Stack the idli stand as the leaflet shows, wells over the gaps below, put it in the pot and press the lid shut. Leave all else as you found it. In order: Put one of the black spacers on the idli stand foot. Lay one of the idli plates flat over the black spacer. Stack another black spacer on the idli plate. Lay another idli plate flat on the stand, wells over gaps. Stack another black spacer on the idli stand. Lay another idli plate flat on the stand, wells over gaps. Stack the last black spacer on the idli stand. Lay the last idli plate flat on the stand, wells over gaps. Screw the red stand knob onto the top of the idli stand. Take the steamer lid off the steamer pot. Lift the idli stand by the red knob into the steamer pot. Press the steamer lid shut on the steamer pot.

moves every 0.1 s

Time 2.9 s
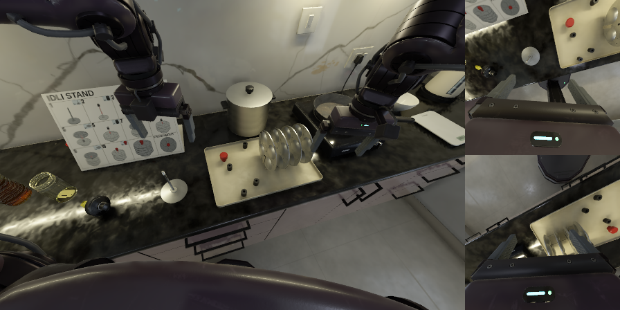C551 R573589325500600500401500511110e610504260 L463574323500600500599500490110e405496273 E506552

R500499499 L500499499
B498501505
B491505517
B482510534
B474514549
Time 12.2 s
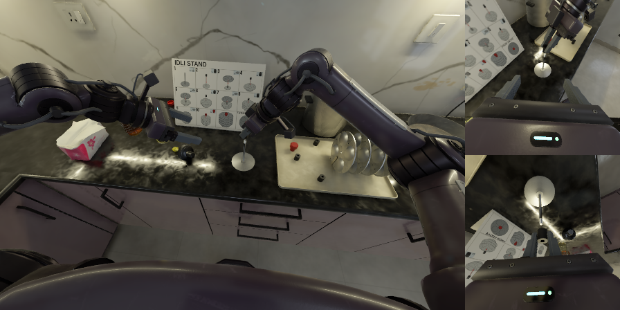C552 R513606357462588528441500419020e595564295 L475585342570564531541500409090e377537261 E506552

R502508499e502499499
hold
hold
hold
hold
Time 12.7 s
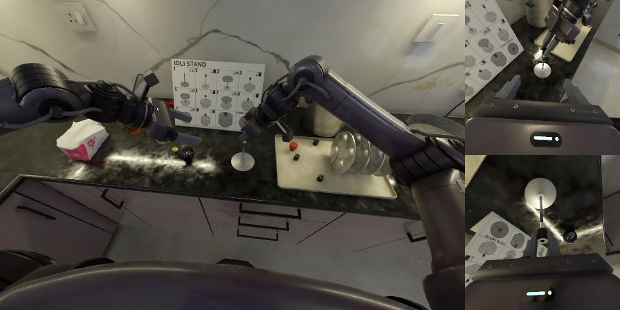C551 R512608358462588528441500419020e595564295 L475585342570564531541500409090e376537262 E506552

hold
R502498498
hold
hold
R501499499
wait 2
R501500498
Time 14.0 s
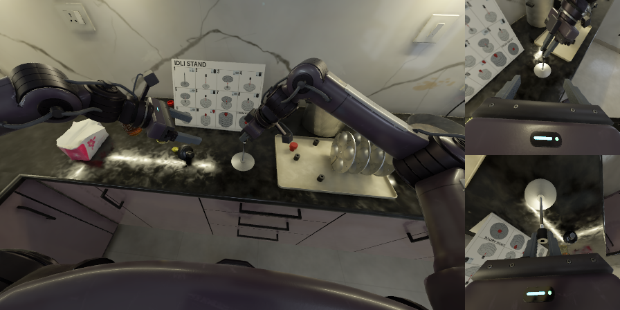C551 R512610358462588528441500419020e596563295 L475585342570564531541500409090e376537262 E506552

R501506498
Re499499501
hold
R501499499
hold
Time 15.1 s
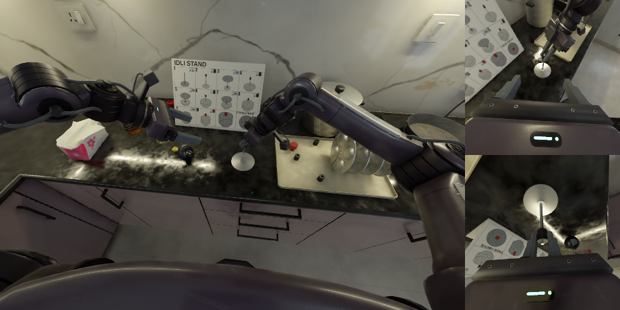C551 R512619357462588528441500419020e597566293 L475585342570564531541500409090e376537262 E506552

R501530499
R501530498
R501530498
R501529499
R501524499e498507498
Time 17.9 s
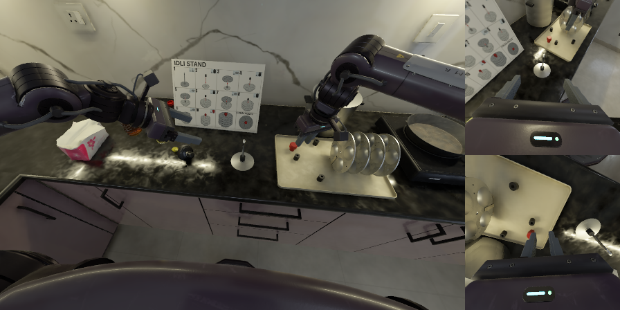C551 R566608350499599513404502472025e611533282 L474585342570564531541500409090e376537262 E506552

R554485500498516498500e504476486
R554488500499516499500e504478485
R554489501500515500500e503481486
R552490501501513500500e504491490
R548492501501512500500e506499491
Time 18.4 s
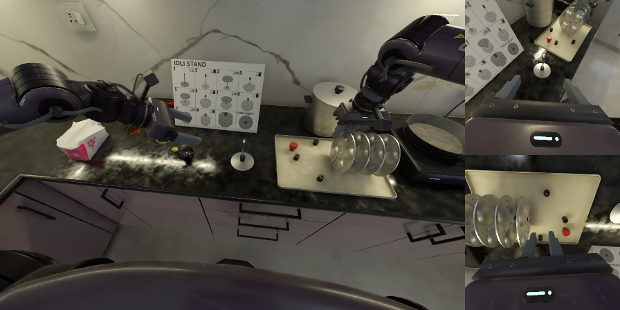C551 R595601351503599511400503501025e614522273 L474585342570564531541500409090e376537262 E506552

R538495501501509501500
R527497501501506500500
R514499500
hold
hold
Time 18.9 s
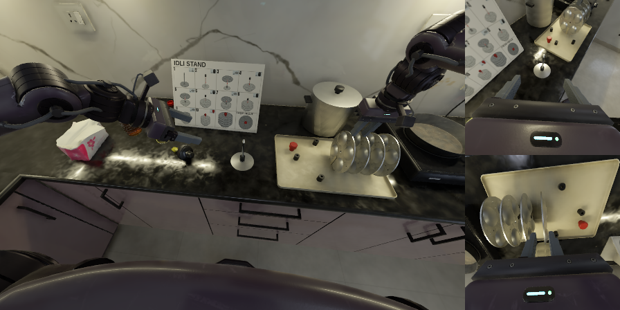C551 R608600352503599512401502511025e616523270 L474585342570564531541500409090e375537262 E506552

hold
hold
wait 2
R499500499
hold
R499499498
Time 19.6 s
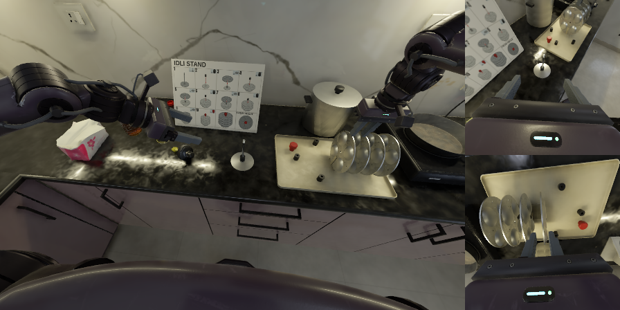C551 R607600352504599512401502511025e616523271 L474585342570564531541500409090e376537262 E506552

hold
hold
R500512501501500501500
R500523503502500502500
R501526503503500502500
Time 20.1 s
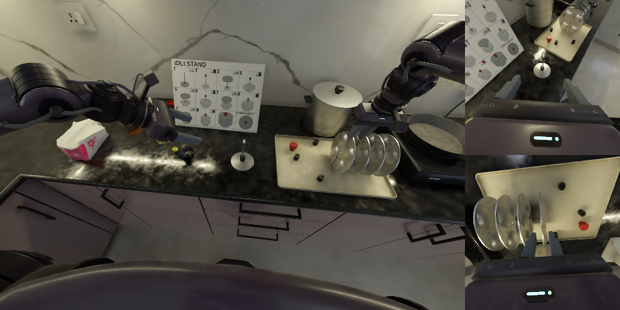C551 R607605353502599513401501511025e617526271 L474585342570564531541500409090e376537262 E506552

R501521503
R500512501
hold
hold
R499498499501500500476
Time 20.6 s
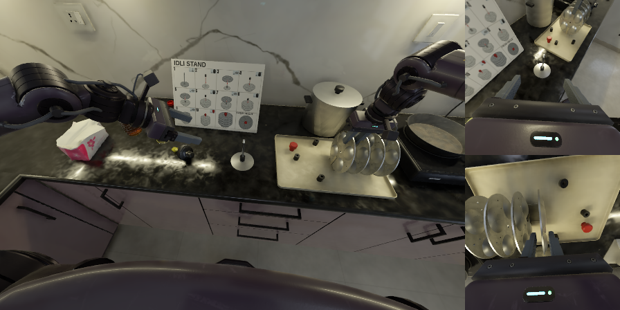C551 R607611354502599515401500511025e618529271 L474585342570564531541500409090e376537262 E506552

hold
hold
hold
hold
hold
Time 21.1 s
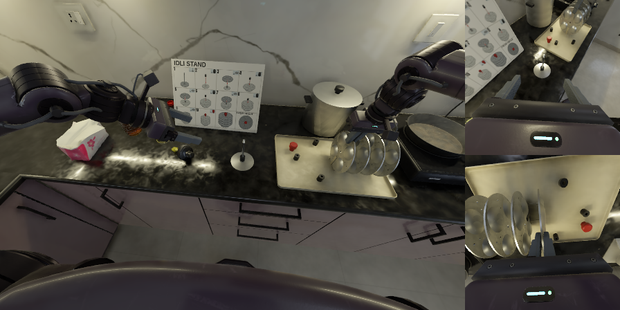C551 R607611354502599516401500511003e618529270 L474585342570564531541500409090e375537262 E506552

hold
hold
hold
R499487498
R500473498e495487500
R500462499
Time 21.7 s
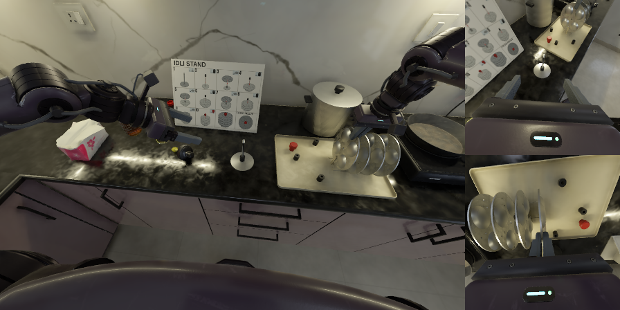C551 R607605353502599516401500511003e618526270 L474585342570564531541500409090e375537262 E506552

R499459499501499500500
R495462501508494500500
R490468503517488499500
R482475503523482498500
R472478504527478497500
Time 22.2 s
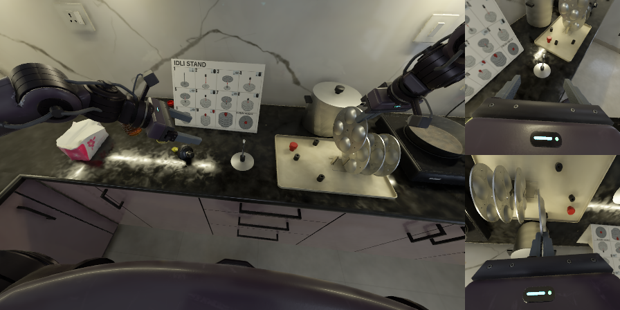C551 R601586356498591542401502489003e624525258 L474585342570564531541500409090e375538262 E506552

R464482504529477496500e520523463
R458484503529477495500e516524466
R453487501529477493500e512525472
R451491499528478492500
R449495496528478490500
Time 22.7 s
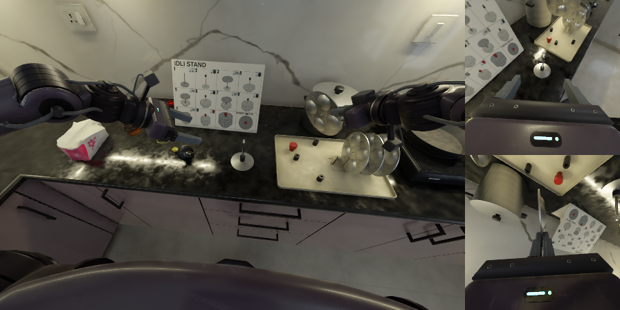C551 R580580357482562577413526459003e632539240 L474585342570564531541500409090e376537262 E506552

R447498495528478488500
R446502493526480487500
R446507491525481486500e500512510
R447511490525483485500e499512519
R450515489524485484500e496511530
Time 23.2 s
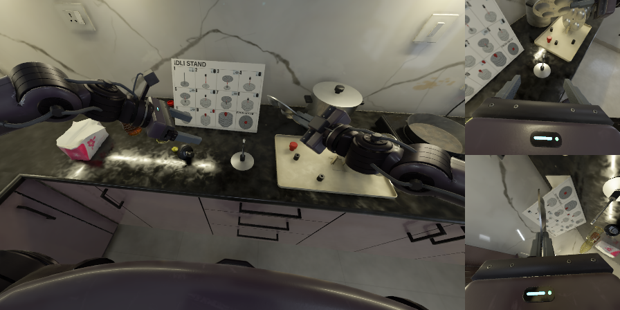C551 R548582353461524589445572457003e633546241 L474585342570564531541500409090e376537262 E506552

R452519488522487482500e492514539
R453523486521489482500e489520546
R456526486522491481500e483528547
R460529486522493479500e479534544
R466532487521495479500e476537538
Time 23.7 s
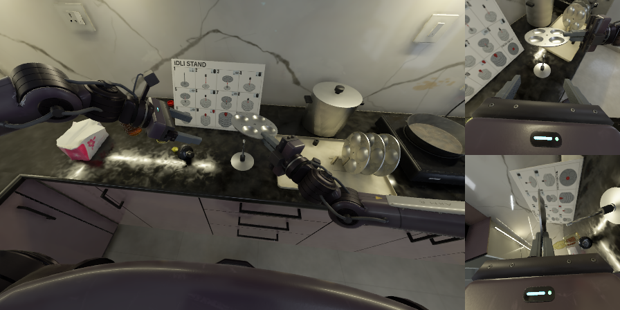C551 R524596346450505586483597484003e626559264 L474585342570564531541500409090e376537262 E506552

R474533489519497480500e476538528
R486528493513499486500e484531513
R495521497506499494500
R500511498
R501503499
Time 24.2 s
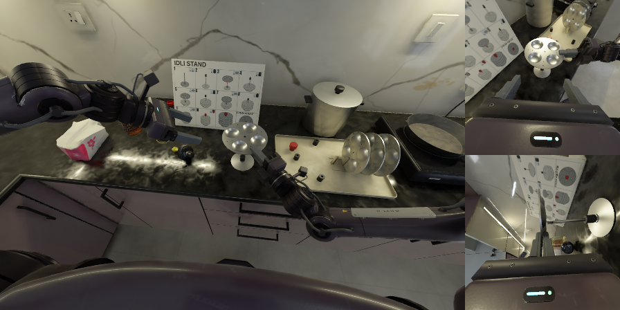C551 R518608344448500586500600500003e618572271 L475585342570564531541500409090e376537262 E506552

hold
hold
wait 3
R502498499
hold
hold
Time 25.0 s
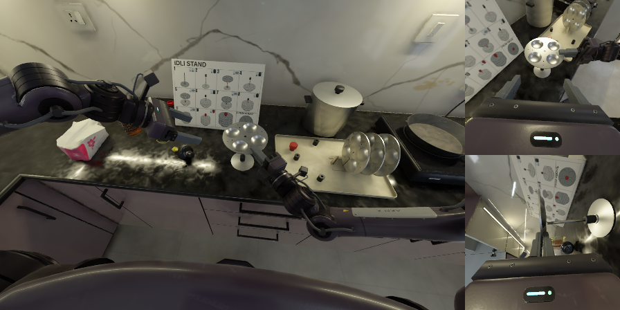C551 R519608344448500585500600500003e619572271 L474585342570564531541500409090e376537262 E506552

hold
R500500499
R499503499501500500500
R499504499
R499505499
R500505499
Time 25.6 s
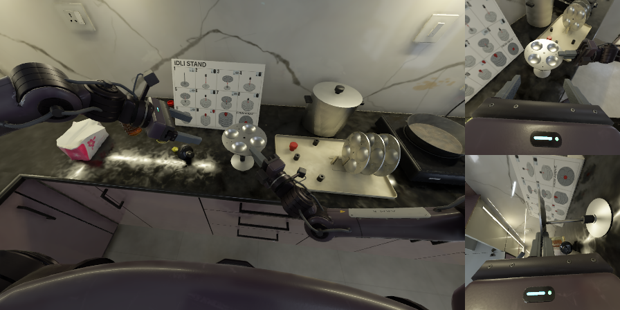C551 R518610344448500585500600500003e618573271 L475585342570564531541500409090e376537262 E506552

R500505499
R501504499
R501504499
R500505499
R500505499
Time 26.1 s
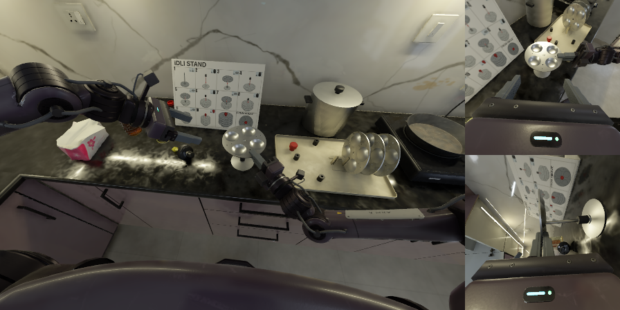C551 R518614344448500585500600500003e617575272 L475585342570564531541500409090e376537262 E506552

hold
hold
hold
R501512499498500499500
R501525499495500497500
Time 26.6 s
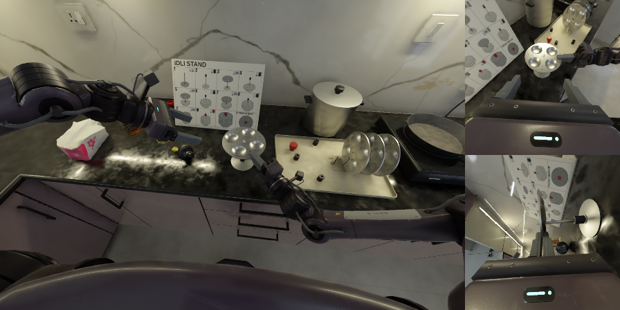C551 R518616345448500585500600500003e616576272 L475585342570564531541500409090e376537263 E506552

R500535499493501495500e494505505
R500546499489501493500e494504506
R501544499489500494500
R500522501493500497527
R501512498
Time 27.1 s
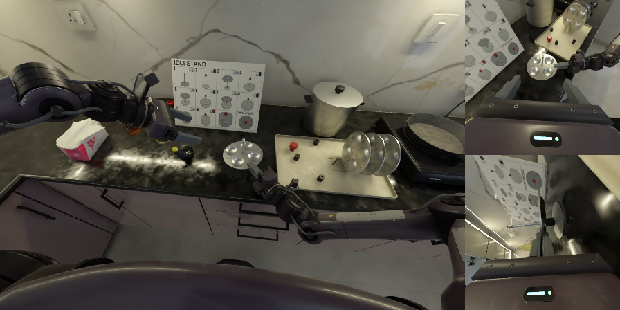C552 R518633344449514585507599488003e613580273 L474585342570564531541500409090e376537262 E506552

R501503497499500499500
hold
hold
hold
hold
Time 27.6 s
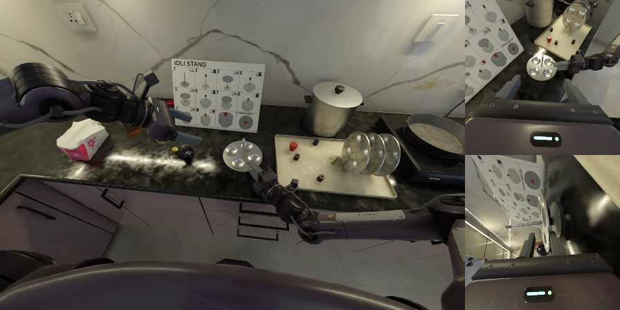C551 R518634344449515585508599487030e613580274 L475585342570564531541500409090e376537262 E506552

hold
R500499499
hold
hold
R507498489
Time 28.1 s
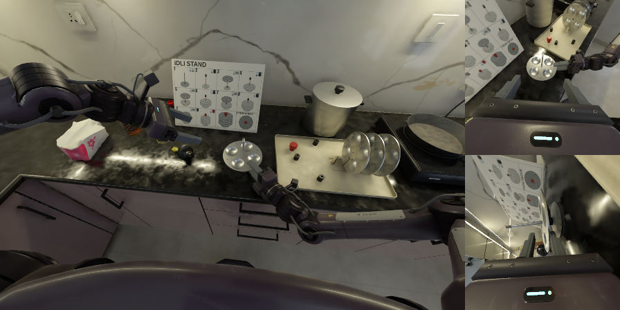C551 R518634344449515585508599487030e613580274 L475585342570564531541500409090e376537262 E506552

R513496478500499499500e515498480
R517495473500497495500e521491475
R519494474500494489507e525480473
R522495482499489480500e529468467
R527494491498485472508e528459463
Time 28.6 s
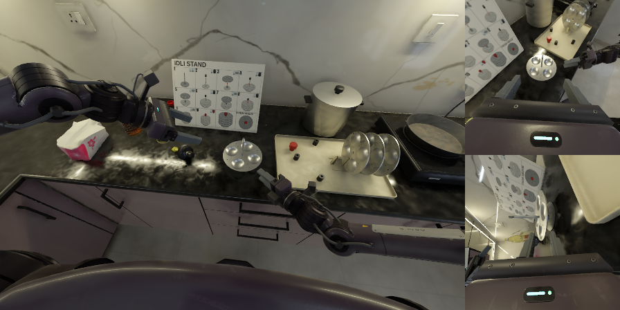C551 R529631333444529578532594488032e625572260 L474585342570564531541500409090e376537262 E506552

R533494500497483468500
R537495506496484467500
R540495512495485466500
R542495517495486465500
R544496522495487465500
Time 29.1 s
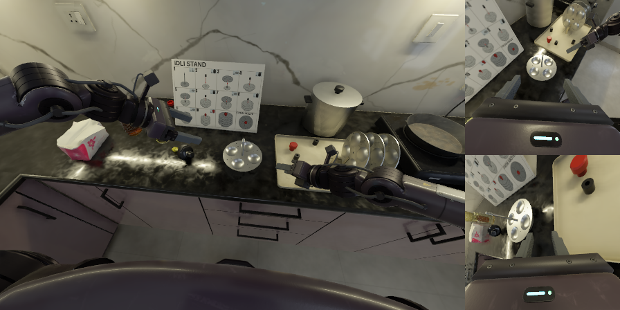C551 R550629339455567559583555500038e632554248 L474585342570564531541500409090e376537263 E506552

R545497526495488466500
R544496529495489466500e486478539
R540496529495490468500
R531495523496493475500
R521496515498496483500
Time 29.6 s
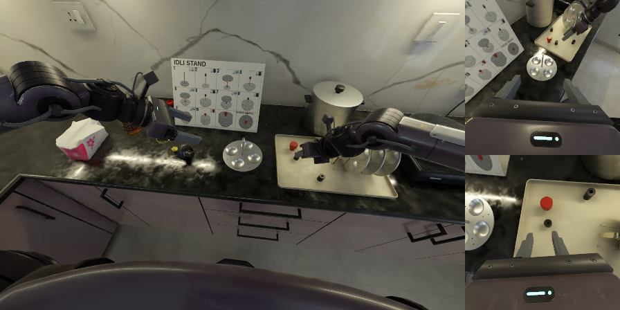C551 R570627352489588547599505514038e626543264 L475584342570564531541500409090e376537262 E506552

R511498507499498490500
R503499502
hold
hold
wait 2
R500500499
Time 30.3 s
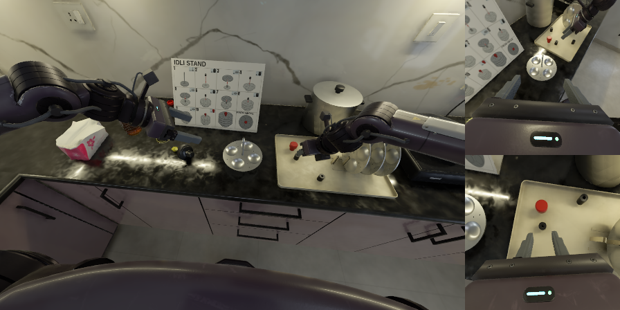C551 R572627354493588546599500515038e624542268 L474584342570564531541500409090e376537262 E506552

R500501499
hold
hold
hold
R499509504
R498519509
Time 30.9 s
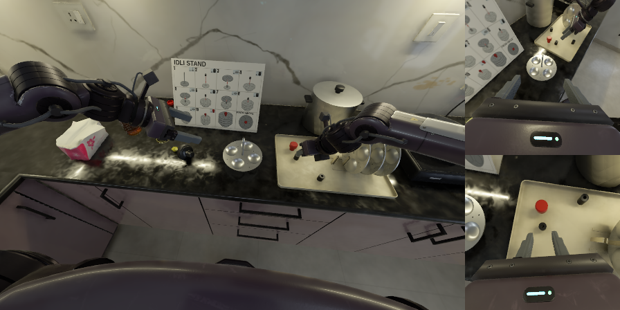C551 R572629355493588546599500515038e623542269 L474584342570564531541500409090e376537262 E506552

R498526513
R498527514
R499523511
R499517507
R500509503
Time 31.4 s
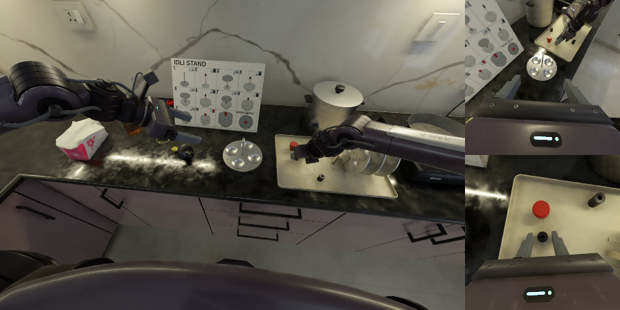C551 R571642361493588546599500515038e619548276 L474584342570564531541500409090e376537262 E506552

hold
hold
R500499499500500500462
R500499499
hold
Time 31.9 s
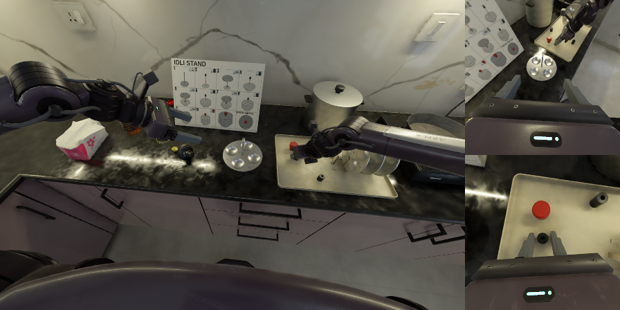C551 R571642362493588546599500515025e618548276 L474584342570564531541500409090e376537262 E506552

hold
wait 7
R501498499
hold
R500499499
hold
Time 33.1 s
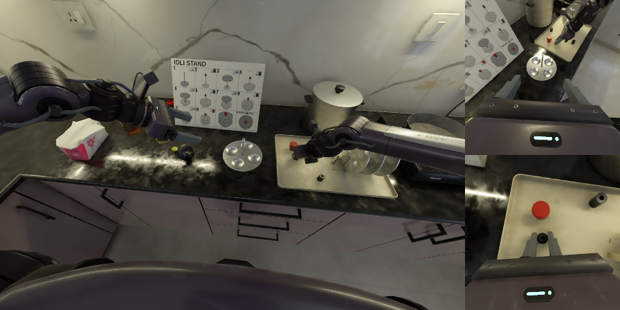C551 R571642362493588546599500515021e618548276 L474584342570564531541500409090e376537262 E506552

R500497499
R500487499
R499474499e501489498
R496463498500499500500e501484497
R491457498500498500500e498481500
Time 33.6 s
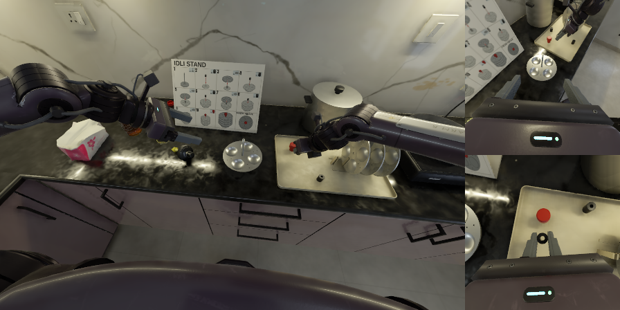C551 R570631361493588546599500516021e619544275 L474585342570564531541500409090e375537262 E506552

R480457498500498500500
R469459498500498500500
R462464497500497499500
R459467498500497499500
R456470498500497500500
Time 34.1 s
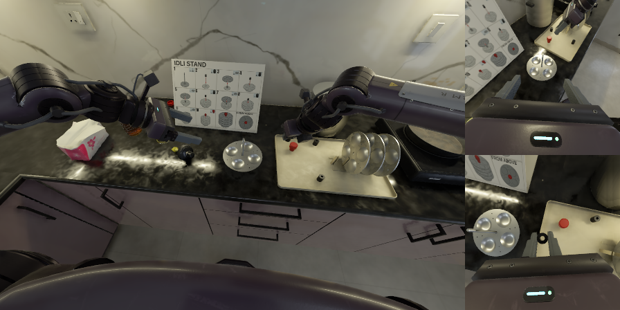C551 R551610361491588546598499521021e614535280 L474585342570564531541500409090e376537262 E506552

R454473497500497500500e474483520
R453477497500496500500e471485521
R452480497500495500500e469486520
R450485498500495500500
R450491498500494501500
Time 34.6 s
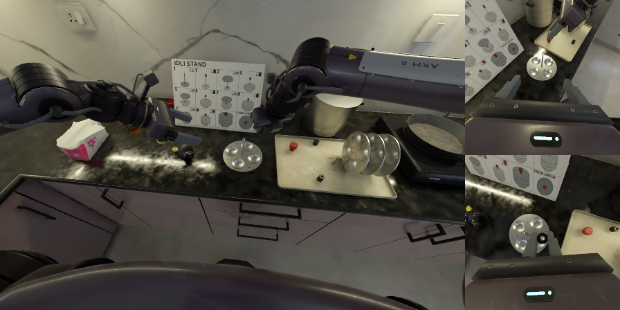C551 R524600360488588545596499529021e598527290 L475585342570564531541500409090e376537262 E506552

R457503498500491501500
R467513499500489501500
R482518499500493501500
R495519499500497501500
R501511499
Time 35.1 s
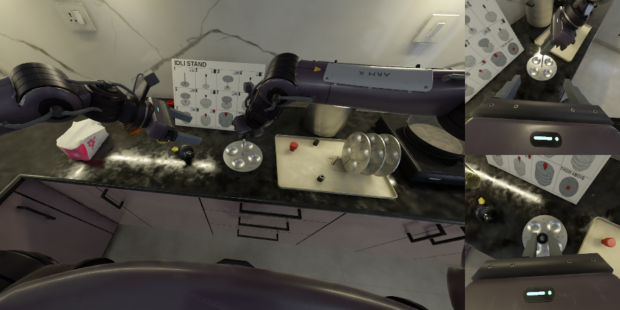C551 R512608359481589542592500540021e589530296 L475585342570564531541500409090e376537262 E506552

R501503498
hold
hold
hold
R502500499
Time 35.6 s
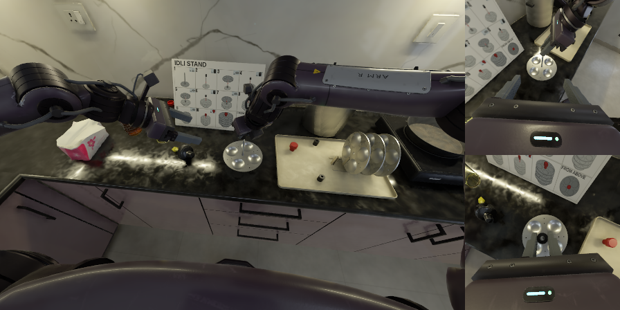C551 R512608359481588543591500540021e590531296 L475585342570564531541500409090e376537262 E506552

R502501499
R502503499
R502504499
R501505498
R501505498
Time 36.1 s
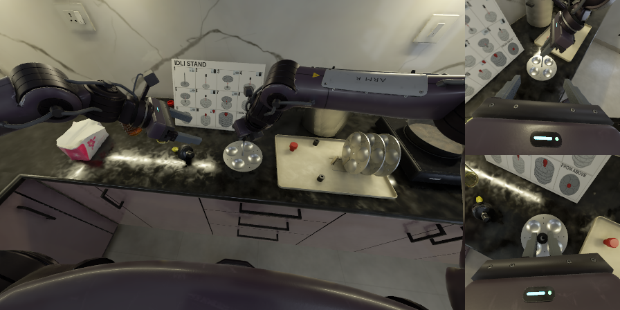C551 R512610359481588543592500540021e590532296 L475585342570564531541500409090e376537262 E506552

R501505498
hold
hold
hold
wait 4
R501509498
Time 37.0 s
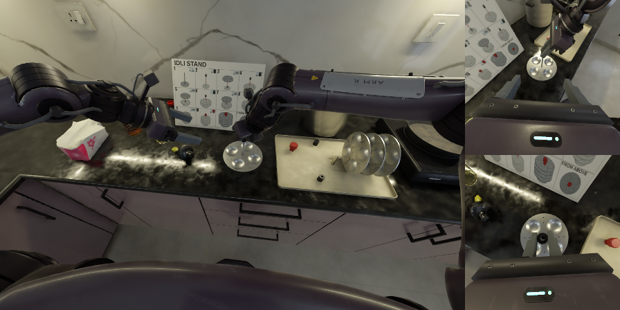C551 R512611359481588543591500540021e590533296 L475585342570564531541500409090e376537262 E506552

R501519498
R501526498
R500530498
R501531499e497515504
R501529499e496514504
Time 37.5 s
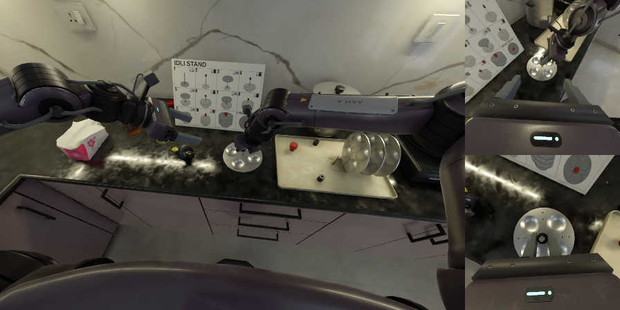C552 R512625359481589542591500540021e589540298 L475585342570564531541500409090e376537262 E506552

R501523499e495512504
R501517498501500500513
R501508499
hold
hold
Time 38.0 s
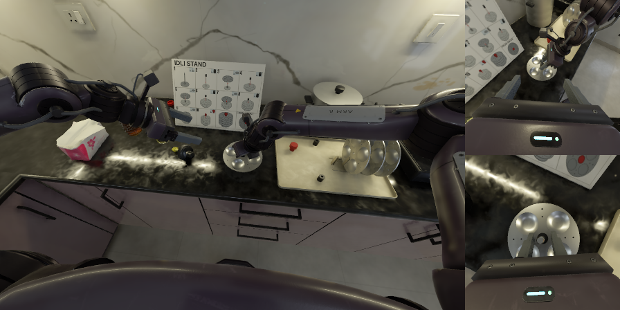C551 R512633359481588543591500541034e588543299 L475585342570564531541500409090e376537262 E506552

R501499498
hold
hold
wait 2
R503488495
R505475490500501501500
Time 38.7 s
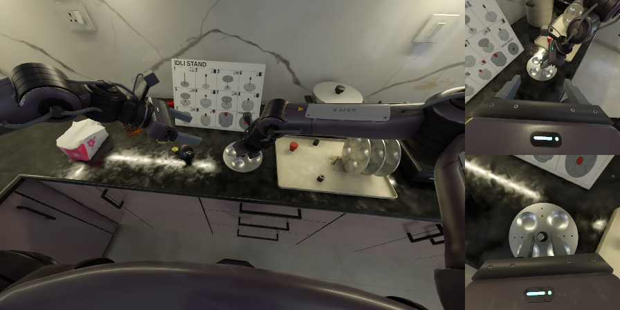C552 R513630358481588543592500540034e589542299 L475585342570564531541500409090e376537262 E506552

R506467486499504503500
R508466484498509505500
R512471485497518510500
R515477485495527516494
R520481486494531518500e525502484
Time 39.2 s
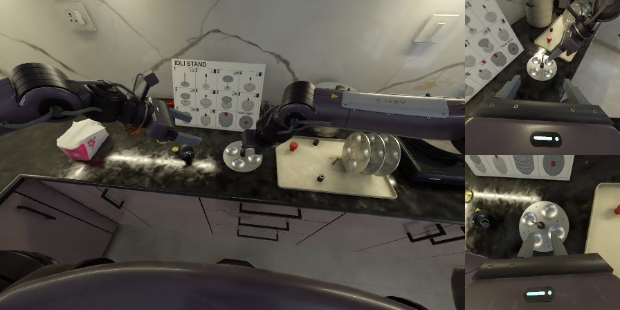C551 R519614350479587545598520508034e600538293 L475585342570564531541500409090e376537262 E506552

R524483487494532518490e526500481
R527484488494532519500
R529486489495532519500
R532488490495532518500
R534489492495532518500
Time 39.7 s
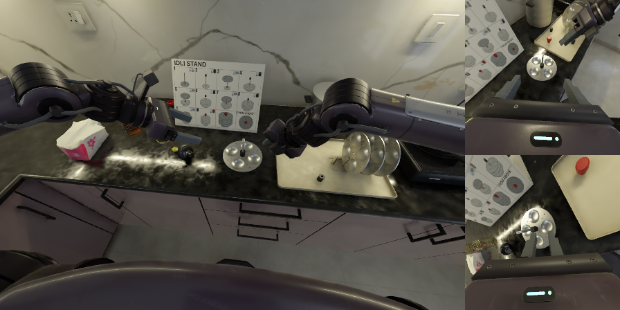C551 R534607345477584550572549450024e615540280 L474585342570564531541500409090e376537262 E506552

R536490493495532518500
R537490494495532518500
R539491496495533518500
R541492497496533518500e517503468
R542494497496532518500
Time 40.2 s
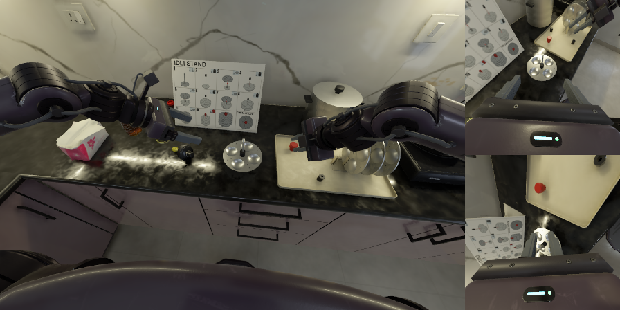C551 R556602343482581555510558419024e627544262 L474585342570564531541500409090e376537262 E506552

R542494498496532517500
R543495499496533517500
R544495500496533517500
R545496500496533517500
R545497500497533516500
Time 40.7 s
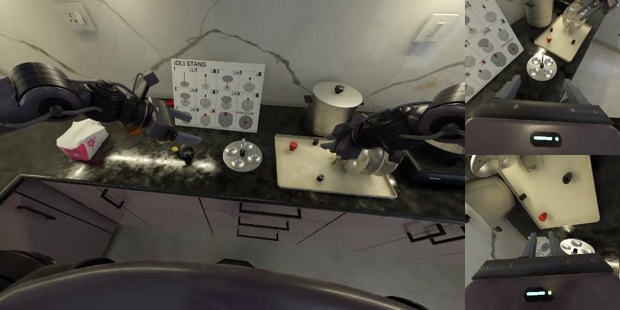C551 R580600343491581558443543430024e632547247 L474585342570564531541500409090e376537262 E506552

R546497501497533516500
R547497501496533517500
R547498501496533516500
R546498502497533516500
R546498502497532515500
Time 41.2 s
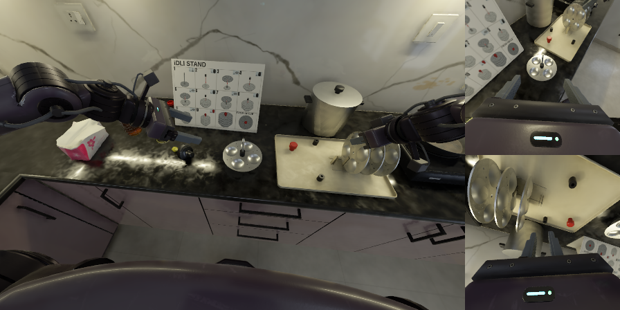C551 R603599345500583555405518473024e633548239 L474585342570564531541500409090e376537262 E506552

R542499501497530514500
R533499501498524511500e499497503
R522499501498517507500e499496504
R511498500499508503500
R502499499500502501500
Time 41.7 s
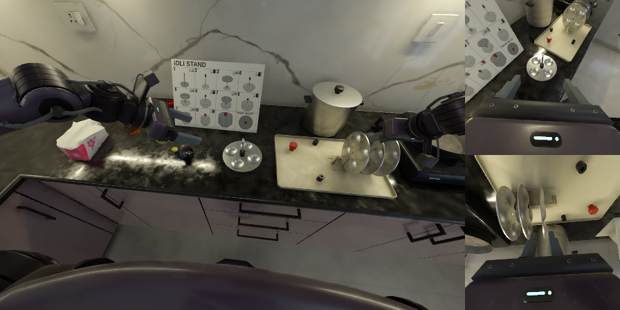C551 R619599346505586550401500511024e633547240 L474585342570564531541500409090e375537262 E506552

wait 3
R500499499
hold
R499499500
hold
hold
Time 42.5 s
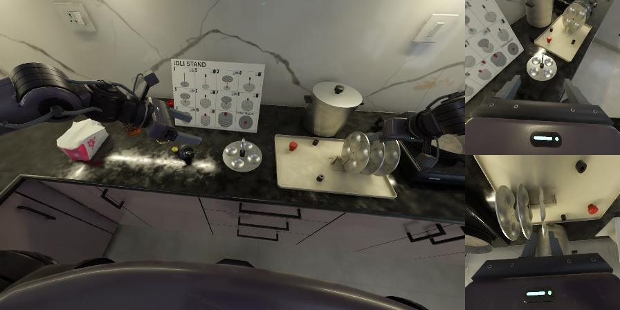C551 R619599346505586551401500511024e633548240 L474585342570564531541500409090e375537262 E506552

hold
R500507503
R500515508
R500520511
R501520512
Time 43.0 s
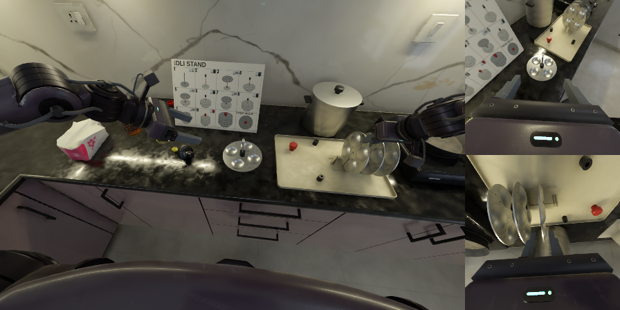C551 R619606350505586550401500511024e633548242 L474585342570564531541500409090e375537262 E506552

R501518510
R500513506
R499506502
hold
hold
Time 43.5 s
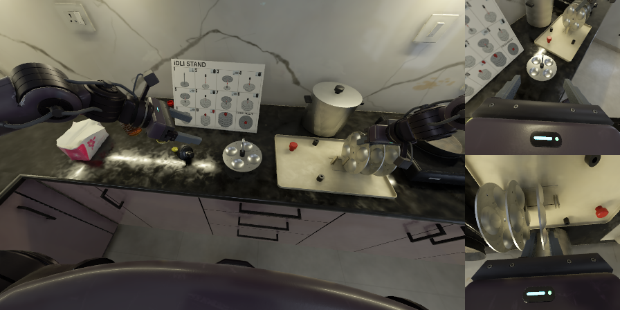C551 R619611353505586551401500511024e632549245 L474585342570564531541500409090e375537262 E506552

R500499499501500500476
hold
hold
hold
hold
